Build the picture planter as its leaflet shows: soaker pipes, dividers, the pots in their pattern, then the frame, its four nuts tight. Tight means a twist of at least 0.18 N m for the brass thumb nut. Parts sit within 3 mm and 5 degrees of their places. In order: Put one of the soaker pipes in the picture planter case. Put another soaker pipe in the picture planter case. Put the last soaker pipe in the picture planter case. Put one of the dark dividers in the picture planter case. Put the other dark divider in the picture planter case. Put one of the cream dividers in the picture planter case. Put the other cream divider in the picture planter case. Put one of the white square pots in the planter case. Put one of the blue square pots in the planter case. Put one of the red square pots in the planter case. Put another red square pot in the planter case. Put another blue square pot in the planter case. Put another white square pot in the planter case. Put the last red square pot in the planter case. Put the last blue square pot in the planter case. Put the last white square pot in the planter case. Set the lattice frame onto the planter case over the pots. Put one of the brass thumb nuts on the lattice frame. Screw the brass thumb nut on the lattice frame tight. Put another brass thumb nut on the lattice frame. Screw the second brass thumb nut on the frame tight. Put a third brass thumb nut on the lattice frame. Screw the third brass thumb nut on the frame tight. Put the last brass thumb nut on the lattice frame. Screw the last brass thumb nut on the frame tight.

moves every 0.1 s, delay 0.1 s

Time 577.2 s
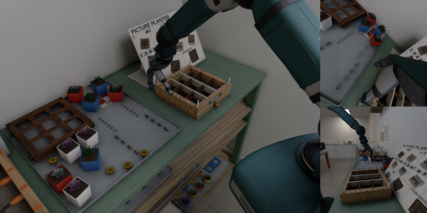C540 R498648450526594476437535569096t515488623i521606624m504607625e549535390

R451500462504497508500
R452500462504496508500
R452500461503496509500
R452500461503497509500
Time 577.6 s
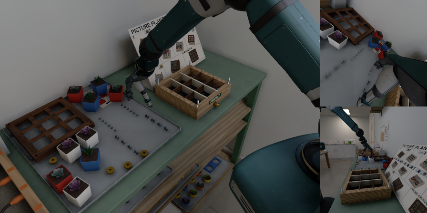C540 R478648434516597483430524567096t515488623i521606624m504606625e542533382

R452500461502497510500
R452500462502497510500
R453500462501497510500
R453500462501497510500
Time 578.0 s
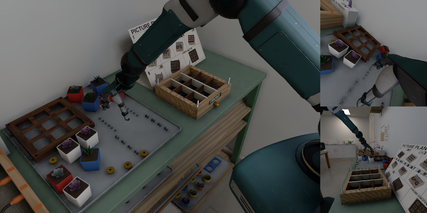C540 R455648417502599487424510564096t515488623i521606624m504606625e533535372

R453501462500497510500
R452502462499498510500
R453506462499498510500
R458511466499498510500
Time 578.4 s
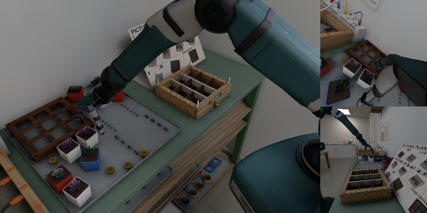C540 R438649404491599487421501561096t515488623i521606624m504606625e527539367

R472521477499499507500
R486526488
R496518496500500502500
R500507499
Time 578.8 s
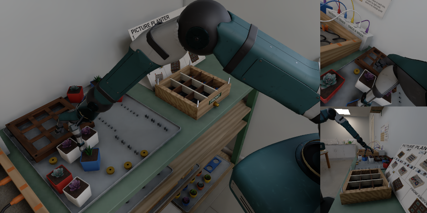C540 R425656394482597485420495560096t515488623i521606624m504606625e520548364

hold
hold
R500500500
hold
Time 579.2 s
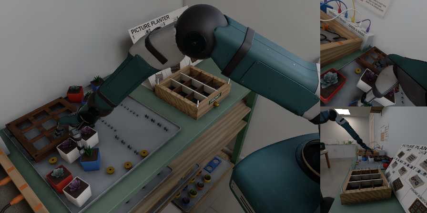C540 R425658393481597485420494560096t515488623i521606624m504606625e520549364

hold
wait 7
Rt500511502i501509496m500504500
Rt499521502i502507497
Rt498532503i502507497m500503500
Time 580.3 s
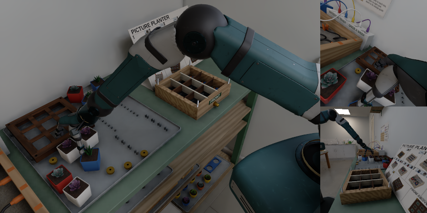C540 R425658393481597485420494560096t515489623i521607624m504607625e520549364

Rt500529501i502507497
Rt501523499
Ri501507497
Ri501506496
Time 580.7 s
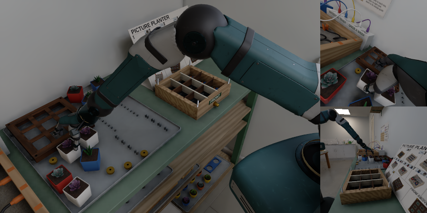C540 R425658393481597485420494560072t515525625i524616620m504610625e520549364

Ri501506496
Ri501508495
Ri501510493
Ri501510493
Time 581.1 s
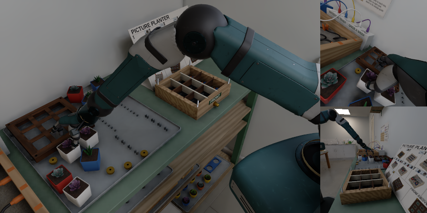C540 R425658393481597485420494560072t515529624i525622616m504610625e520549364

Ri501509493
R500502500i500503498
R501510499500500501500i500502498
R501519497500500502500i500502498
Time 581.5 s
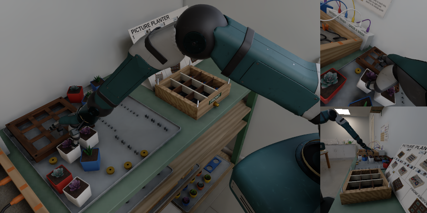C540 R425658393481597485420494560077t515529624i526633608m504610625e519549364

R501521497i500502498
R502517498
R502509499t500499500i500502498
hold
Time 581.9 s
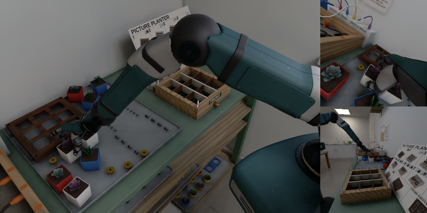C540 R425666392480597485420492560078t515529624i526635607m504610625e517554364

hold
R500500500t500501500i500502498
Rt500496500i500502498m500495501
Rt500506500i500502498m500494501
Rt500509498i500502498m500497500
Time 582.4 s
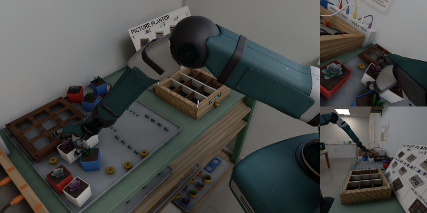C540 R425667392479597485420492560080t515529624i526637604m504610625e517554364

Rt500511497i500502498m500498500
Rt501510497i500502498m500498500
Rt501510497i500502498
Rt501509497m500497500
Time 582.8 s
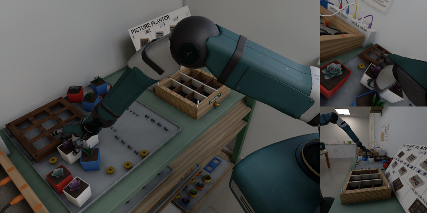C540 R425667392479597485420492560071t515537622i526640601m504606625e517554364

Rt501508497i501501498m500496500
Ri501501498m500494501
Rm500494501
Ri500503497
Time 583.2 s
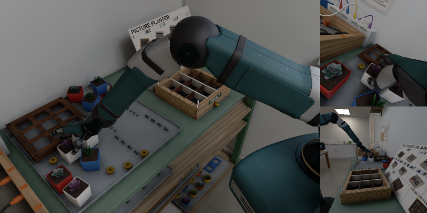C540 R425667392480597485420492560069t516541622i527641600m504608625e517554364

Ri500502498m501494501
hold
R500499500501499500500
R501499501504495497500
R501500501508489493500
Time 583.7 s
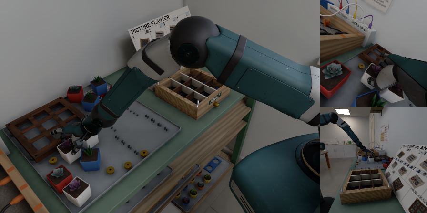C540 R425667392480597486420492559070t517541621i527643597m504608625e517554364

R501500501511484490500
R501500501514480489500
R501500502515479490500
R502501502515478491500
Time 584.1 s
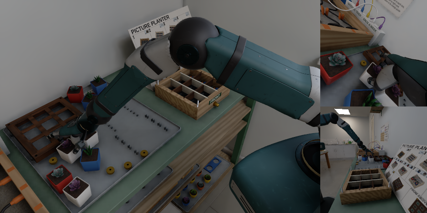C540 R426667393494600498409495540070t517541621i527643597m504608625e517555364

R502501502516478493500
R502501502516478494500
R502501502517478495500
R502501502517478496500
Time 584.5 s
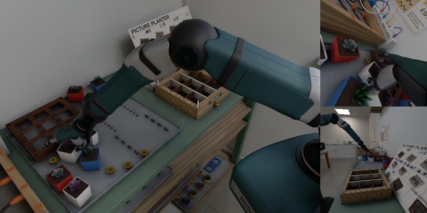C540 R427667395502598520400500509070t517541621i527643597m504608625e516555363

R502501502518478498500
R502501502518479499500
R501501502517482500500
R501501502514486500500
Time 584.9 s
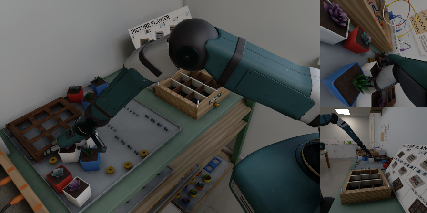C540 R427667397493588547403506475070t517541621i527643597m504608625e516555362

R501501502508492500500
R501498501502498500500
R500487500497503500500
R500473500493507499500
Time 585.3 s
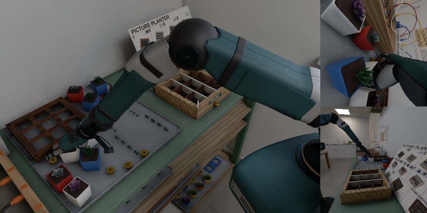C540 R427667397488583554406508466070t517541621i527643597m504608625e516554362

R500458500494506499500
R503448502497504500500
R514451513499504500500
R526462525499506500500
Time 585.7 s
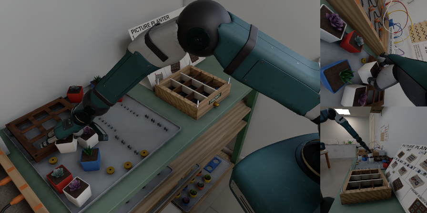C540 R428649398492587549404506473070t517541621i527643597m504608625e523540361

R535476535499508500500
R539487539499510500500
R542494541499510500500
R543497542499511500500
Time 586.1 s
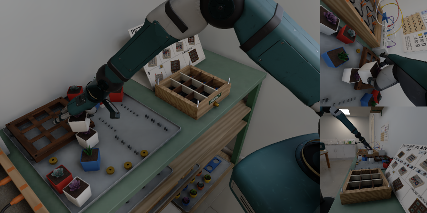C540 R441641410497587548402506483070t517541621i527643597m504608625e530533365

R543499543499511500500
R543500543499511500500
R543500542499511499500
R543499542499511500500
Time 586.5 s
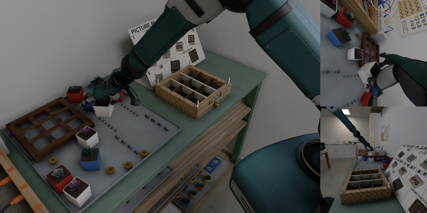C540 R458640427504588547400506499070t517541621i527643597m504608625e538529371

R543499543500511500500
R543499543500511500500
R543499542500511500500
R543499542499512500500
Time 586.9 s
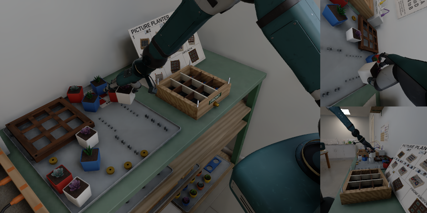C540 R476640443512589545401506514070t517541621i527643597m504608625e545527378

R543500542499512500500
R544500542500511500500
R544499542500511500500
R543499542500511500500
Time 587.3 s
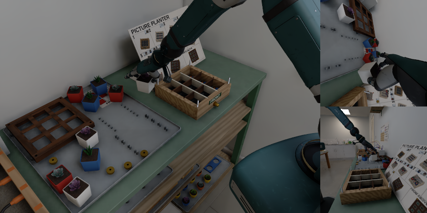C540 R496640463520589541406506532070t517541621i527643597m504608625e553528387

R543500542500511501500
R544500541500511501500
R544499541499511500500
R544499541499511500500
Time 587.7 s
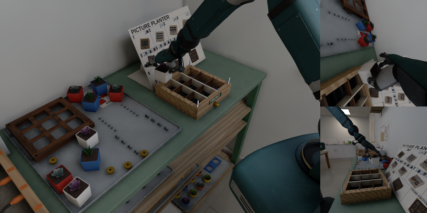C540 R511640477525590537411505546070t517541621i527643597m504608625e558530392

R543500541500511501500
R543502541500510501500
R543506541500510500500
R540510538500509500500
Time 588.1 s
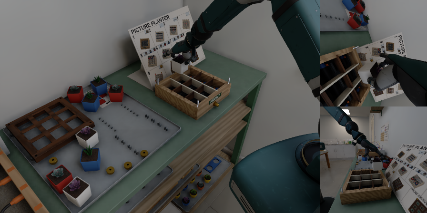C540 R531641496530590531420506560070t517541621i527643597m504608625e567537402

R528519526501506500500
R513525512
R504518503
R501507500
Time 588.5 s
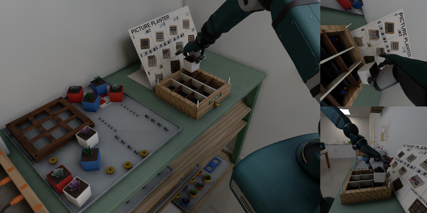C540 R541649505532590529425506566070t517541621i527643597m504608625e569545408

hold
hold
R499501500502497498500
R498503499504494496500
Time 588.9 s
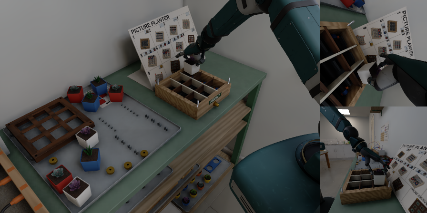C540 R541650505532590529425505565070t517541621i527643597m504608625e569545408

R498509498505493496500
R498514499505494496500
R499519500503496497500
R500520500
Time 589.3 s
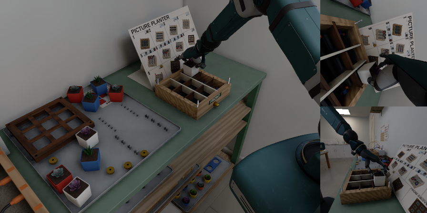C540 R540654506534586538419506559070t517541621i527643597m504608625e568548409

R500515500
R500509500
R501505501
R502504502
